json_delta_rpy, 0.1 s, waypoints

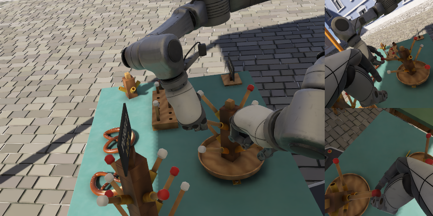R 616 -11 256, -33 -51 -79, 2 84 -55, 6, tips 16 35 134, 17 65 136, 7 48 68, -11 46 60. L 579 207 322, -8 -29 -96, -27 93 -26, 12, tips 15 -31 134, 16 -71 136, 7 -47 80, -11 -44 71. Base. Camera 835 669 772, -15 -83 -54, -96 25 -13

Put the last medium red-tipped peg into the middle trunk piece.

{"right": {"position": {"x": -2.8, "y": -2.4, "z": -3.4}, "rotation": {"roll": 0.6, "pitch": -0.5, "yaw": 0.4}, "grip": 0.00, "thumb": {"thumb_x": 2.8, "thumb_y": 13.9, "thumb_z": -3.9}, "index": {"index_x": 1.9, "index_y": -12.6, "index_z": -4.4}, "middle": {"middle_x": 0.0, "middle_y": 0.5, "middle_z": 0.1}, "ring": {"ring_x": 0.0, "ring_y": -0.1, "ring_z": 0.0}}, "left": {"position": {"x": 0.1, "y": -0.5, "z": 0.1}, "grip": 0.12, "thumb": {"thumb_x": -0.2, "thumb_y": -0.3, "thumb_z": 0.1}, "index": {"index_x": -0.1, "index_y": 0.3, "index_z": 0.0}, "middle": {"middle_x": -0.1, "middle_y": -0.1, "middle_z": 0.2}, "ring": {"ring_x": 0.0, "ring_y": 0.2, "ring_z": -0.3}}, "base": {"forward": -0.1, "left": -0.3, "turn_left": 0.0}}
